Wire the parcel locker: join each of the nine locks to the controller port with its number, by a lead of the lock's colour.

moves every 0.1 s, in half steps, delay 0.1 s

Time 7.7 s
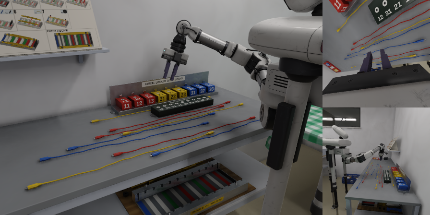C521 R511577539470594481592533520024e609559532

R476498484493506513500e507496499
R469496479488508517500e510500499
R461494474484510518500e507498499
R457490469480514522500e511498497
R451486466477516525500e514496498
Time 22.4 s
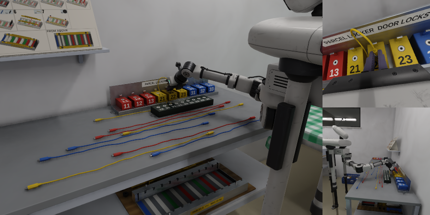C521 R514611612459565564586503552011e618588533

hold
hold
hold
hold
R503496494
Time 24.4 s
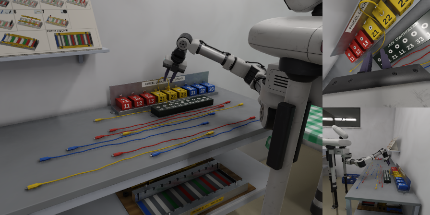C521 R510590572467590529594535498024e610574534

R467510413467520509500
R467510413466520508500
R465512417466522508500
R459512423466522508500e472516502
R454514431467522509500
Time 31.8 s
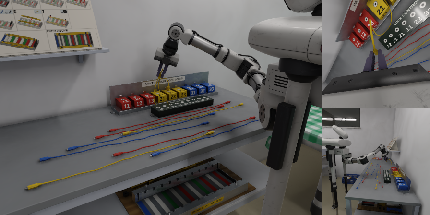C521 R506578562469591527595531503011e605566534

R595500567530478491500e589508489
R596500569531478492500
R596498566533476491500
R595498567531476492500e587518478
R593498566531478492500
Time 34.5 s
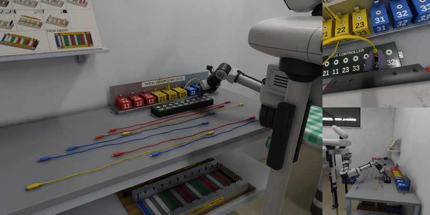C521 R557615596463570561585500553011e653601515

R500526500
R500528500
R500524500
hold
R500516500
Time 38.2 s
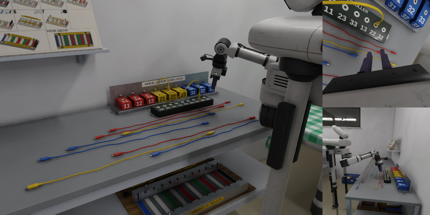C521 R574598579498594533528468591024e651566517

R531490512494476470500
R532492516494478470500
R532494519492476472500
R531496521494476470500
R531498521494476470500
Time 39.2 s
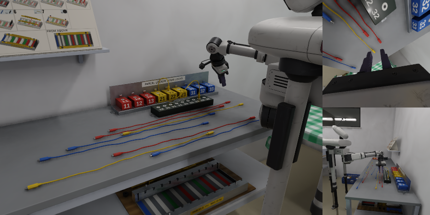C521 R588597588535589529474480594024e641555520

R512524522494476470500
R511530523494476470500
R508536523494476470500
R508544523494478470500
R504556518495482477500
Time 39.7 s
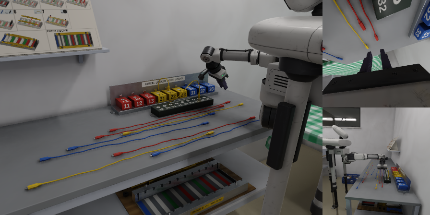C521 R590605594551580532452495587024e635555524

R503564511498488486500
R501556504499494493500e496520507
R501542501
R500520500
R500508500
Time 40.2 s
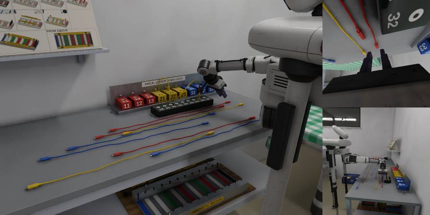C521 R591617596555576534447500585024e633560526

hold
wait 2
R508506506
R518514513
R531524521
R535528522
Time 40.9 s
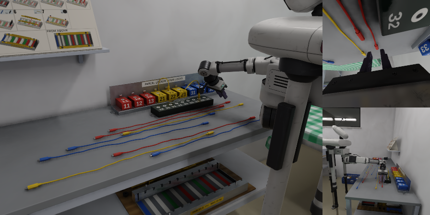C521 R593619597555576534447500585024e634562526

R531530521500500503500
R521526513
R514524509
R510522504
R506514503
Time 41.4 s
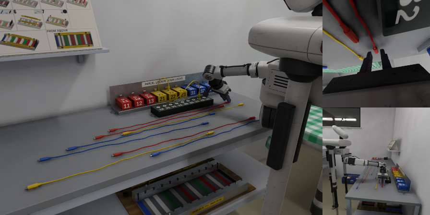C521 R599626601554577534447500585024e637566525

hold
hold
R499500499500500500476
hold
hold
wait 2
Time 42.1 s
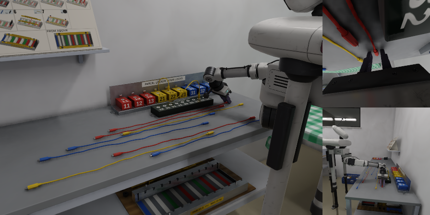C521 R599627601554577534447500585022e637566525

hold
hold
hold
R500484500501504504500e499486499
R500466500503508509500
R501442501505512514500
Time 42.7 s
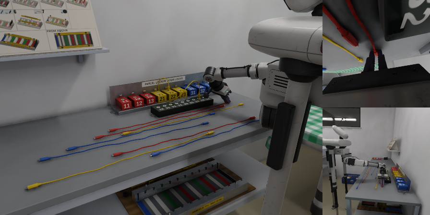C521 R599625601553578533449498586011e637564525

R499426501505514520500
R490410501505518526500
R482404498506520530500e506468489
R468408495508522531500e496468493
R456418495508522531500e489472497
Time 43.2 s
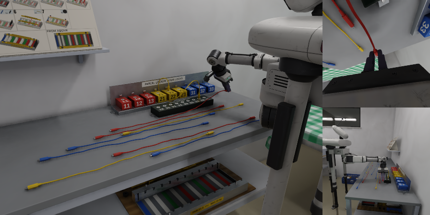C521 R597605601541586531463485592011e640557522

R444432496506524530500
R435442496508524531500
R427456493508522531500
R422466491508522531500
R417476491508522531500e476502512
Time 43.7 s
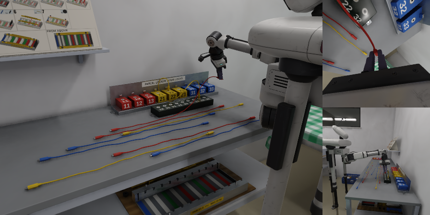C521 R581590599523593530488472595011e634555524

R415482492508522531500e476502512
R412488492508522531500e476506512
R411490491508522531500e474512514
R408492491508522531500e476514512
R408494491508522531500e476514512
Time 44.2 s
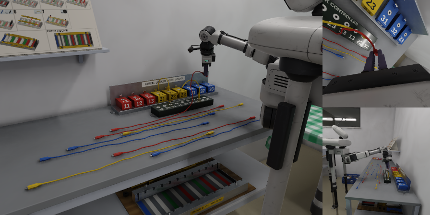C521 R559586597503594534515466593011e627557527

R408496491508522531500e471512513
R408498491508524531500e473514512
R407496492508524531500e470516512
R407496492509522533500e470516512
R407496492509522533500e471516511
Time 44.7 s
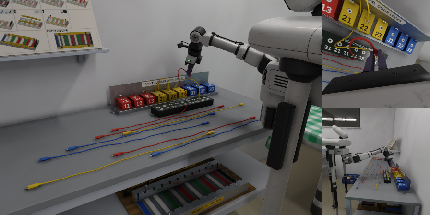C521 R536584595486590541543468585011e620560530

R410496492508522531500e464514512
R408494491508522531500e463514510
R408496491508522531500e460516510
R410496492508522531500e459512509
R410496492508522531500e457512507
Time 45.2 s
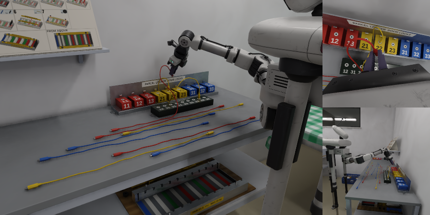C521 R513583592471581551566478572011e610564533

R410494492509522533500e452512507
R410498492509522533500e446516507
R412510495509522530500e445522506
R419528497506520527500e449526504
R439554503505514520500
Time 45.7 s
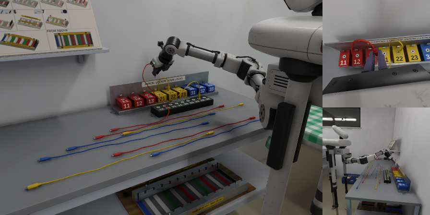C521 R490584591462568563582493557011e597568534

R463574508503508511500
R484580510
R493572507501500501500
R498556504e504526502
R501540501
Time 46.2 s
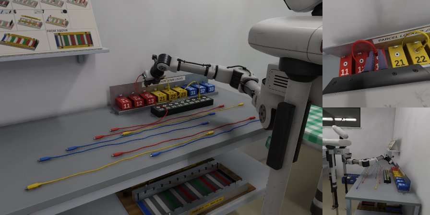C521 R483601592460563566585499552011e594579535

R503520500
hold
hold
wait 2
R497508500499500501500
R496518501497500503500
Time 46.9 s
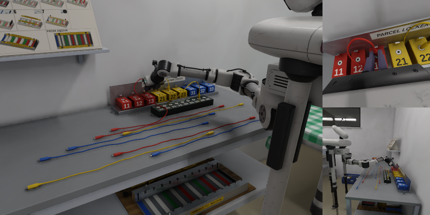C521 R484605593460563566585499552011e595580535

R497522503
R499520501
R500520500
R501522499
R500526500
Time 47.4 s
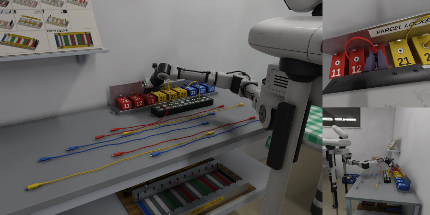C521 R483609593459563566585500552011e595583535

R500530500
R500530500
R500520500
R500516500e497496500
R500510500e500490503
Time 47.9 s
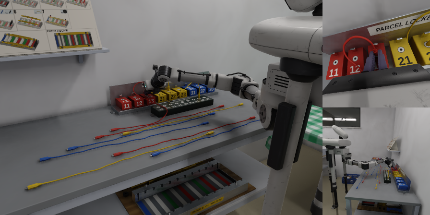C521 R483611593459562567585501552011e595584535

R500504500
R500500500
R501498499
hold
hold
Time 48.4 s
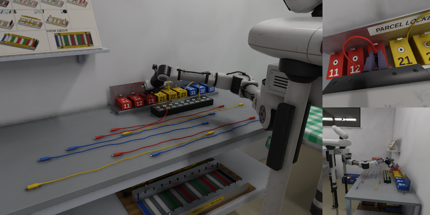C521 R483611593459563566585500552011e595583535

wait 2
R500506500
R499512499
R497518500
R499524501
R499526501
R499524501
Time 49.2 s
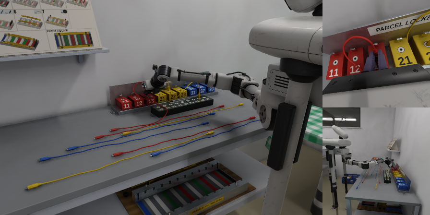C521 R483611593459562567585501552011e595584535

R499518501
R497512500
R497506500
R497500500
hold
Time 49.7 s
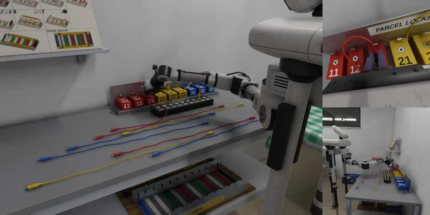C521 R483611593459563566585500552011e595583535

hold
hold
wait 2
R497500500501500501513
hold
hold
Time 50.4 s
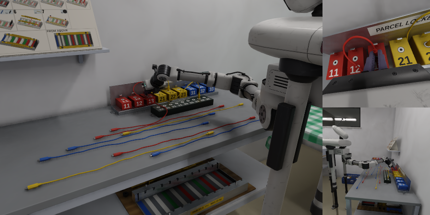C521 R483611593460563566586500552011e595583535

hold
hold
hold
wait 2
Re503490500
hold
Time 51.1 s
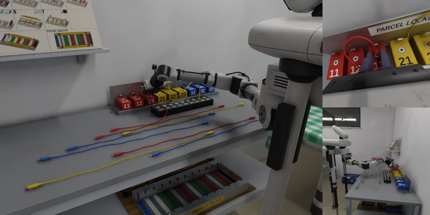C521 R483611593459563566585500552024e595583535

R500498500
hold
hold
R501498501
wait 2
Re499382490
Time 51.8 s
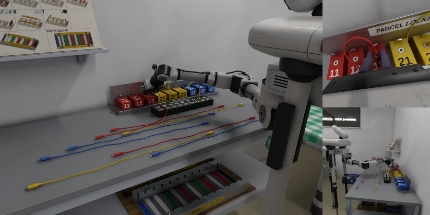C521 R483610593459563566585500552024e595582535

Re474268461
Re469302455
hold
hold
hold
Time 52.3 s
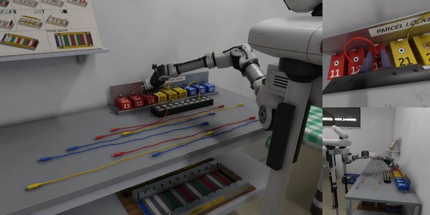C521 R483611593459563566585500552024e591551529

hold
R506490489e514504503
R513478479497502500500e527508505
R516460474489506503500e532516508
R515448475480512505500e527522508
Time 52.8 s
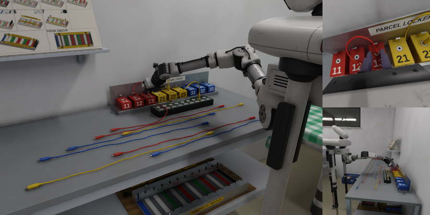C521 R485606590460565565586502551024e595552530

R513440476473518506500e517518506
R512440480469522508500
R506444478467522509500
R502454473467522509500
R497466465467522509500
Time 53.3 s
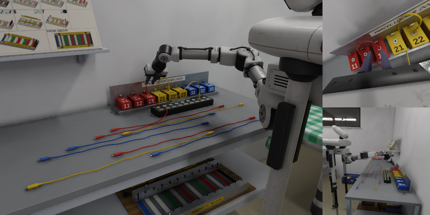C521 R487592584465578552593520532024e595553531

R492474460467524509500
R486482453467522509500
R483490450467522509500e475494497
R479498446466522508500e476496495
R477502441467522509500
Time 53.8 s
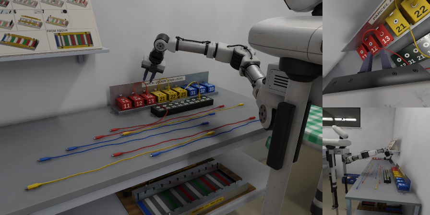C521 R484588572468588535594532506024e590552530

R476504440467522509500
R475506439467522509500
R475506439466522508500
R475506439466522508500
R475504439467522509500e484508501
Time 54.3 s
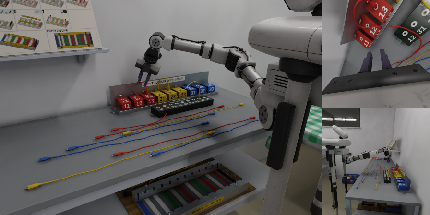C521 R478589556466593515590537477024e585555530

R473504440467522509500e489508500
R473506440467522509500
R473508440467522509500
R475508441467522509500
R475508441466522508500
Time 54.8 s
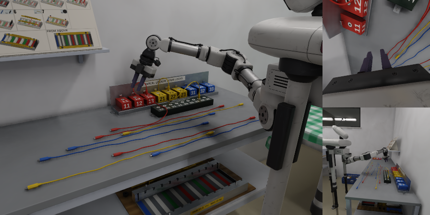C521 R471591541460591496580533450024e582558531

R476510443466522508500
R474514444467522509500e503522506
R476516446467522509500
R479520449467522509500
R480528453466522510500
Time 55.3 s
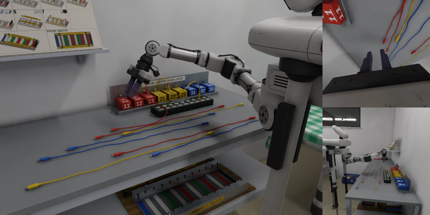C521 R465594527451585479566520428024e582565532

R481536457466522510500e517536509
R483548461467522509500e521536508
R485560464469522508500
R491572473476518506500
R495576483483512505500
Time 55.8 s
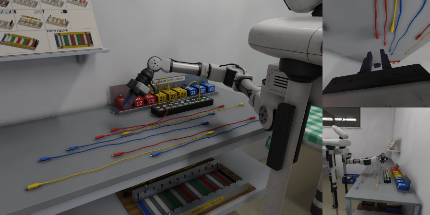C521 R461607518440573467550503414024e587577534

R497566491
R499546499496502501500
R500524500e500510500
Re500500500
hold
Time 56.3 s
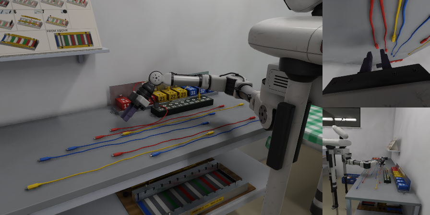C521 R461618517438571466548500412024e588583535

hold
hold
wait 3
R489506494
R478512488500498500500
R464520479
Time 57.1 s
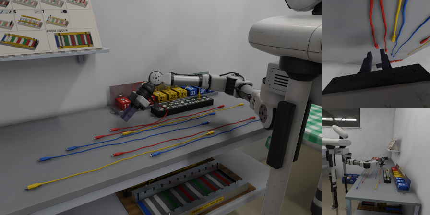C521 R460618516438571466548500412024e586584534

R460526478503498500500
R465526481
R475526485500498500500e475508494
R486524491e486504497
R492522494e493506498
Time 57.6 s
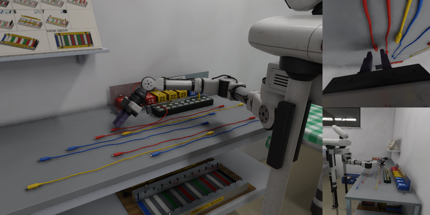C521 R452624511439571465550500413024e578586533

R497514497
hold
R500500500
R500500500500500500476
hold
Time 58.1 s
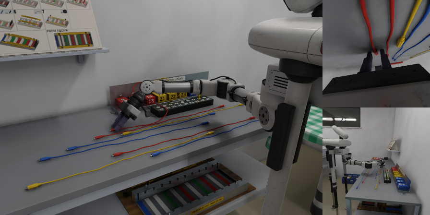C521 R451627511439571465550500413024e578587533

hold
hold
hold
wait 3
R500486500503498500500
R500468500507496499500
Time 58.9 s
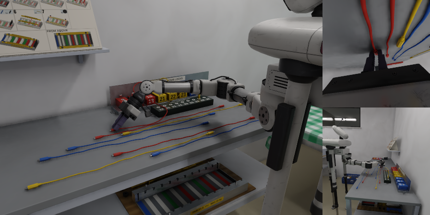C521 R451626511439571465550500414011e578587533

R500442500511492497500
R501422504517488495500
R508406514521482493500e482426492
R516398523527480491500
R523398530530478491500
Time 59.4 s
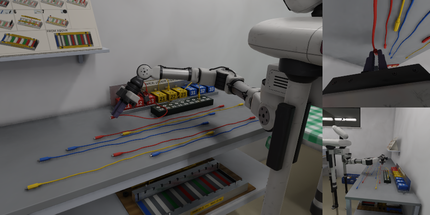C521 R453606513446579470560511421011e574572531

R529404536531476492500
R532412542531476492500
R534418545530476491500e499436484
R541428546530478491500e506440486
R547440549530478491500e516446488
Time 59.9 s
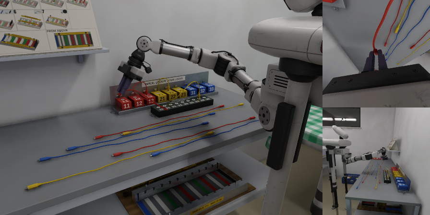C521 R461584523457589483576525440011e574556528

R555454552531476489500
R561462555531476489500
R564472555531476492500
R568480557531478492500e544496508
R574488560530478491500e551502510
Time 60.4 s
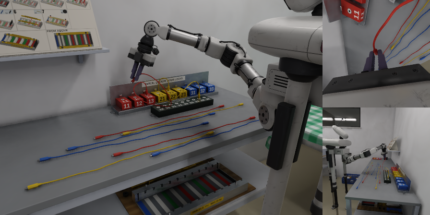C521 R476575537465594500588533465011e582549527

R576494560530476491500
R581498561531476489500
R582502560533476491500
R583504561530478491500e578494500
R583506564530478491500e578496498
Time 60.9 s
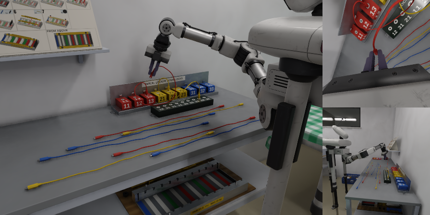C521 R496575553471594519595531493011e599549529

R583506564530478491500e578500495
R583506561530476491500e579506493
R583504561530476491500e582508491
R583504561531478492500e578510489
R582504563531478492500e580514485
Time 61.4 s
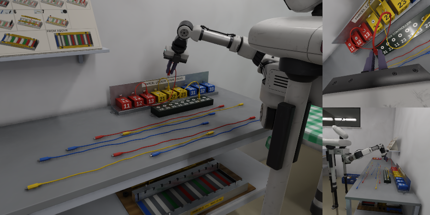C521 R517576569472588538595522520011e619550527

R582504563531478489500e581516481
R582504563531476489500e577520479
R582506560530476491500e578526478
R582516560531478492500e580534474
R579530557530478494500e577542474
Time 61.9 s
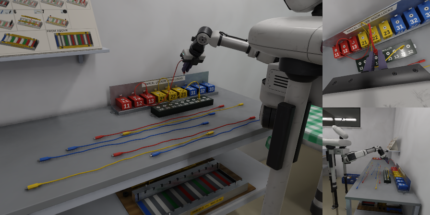C521 R538578584468578555590507543011e639556522

R568558545524482494500e568554476
R550582529517488495500e554558481
R528600512510494496500e540558487
R511600500e523554495
R504588496500498500500e514546498
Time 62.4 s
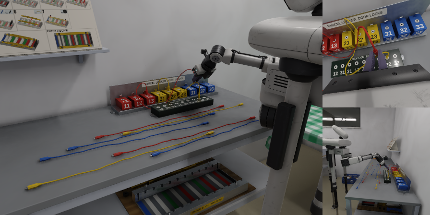C521 R549598591466571562586497552011e651569518

R502574496e511538497
R503556497
R501540499
R500522500
hold
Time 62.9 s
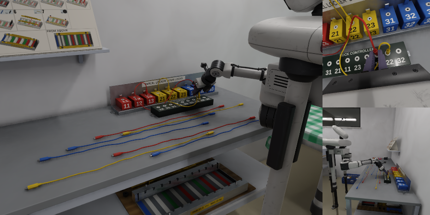C521 R549611590465571561585497552011e652577518

hold
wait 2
R499508501
R497518503
R496524501
R497522500
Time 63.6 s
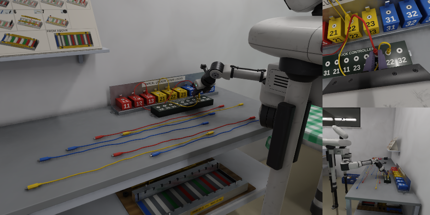C521 R549613591465571561585497552011e652578518

R499520499501500499500
R500522500e500504500
R500528500
R500532500
hold
